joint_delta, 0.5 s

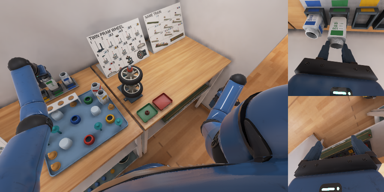R joints 56 27 78 0 -105 -56, 367 -642 772, 0 0 -100, 0 100 0, 94. L joints 12 53 52 3 -71 -5, 820 364 933, 57 7 -82, -13 99 0, 41. Torso joints 594. Base. Head -19 55. Camera 98 -24 1509, 54 -19 -82, -33 -94 0

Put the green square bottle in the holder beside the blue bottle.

L501496453501548500491 B500500500
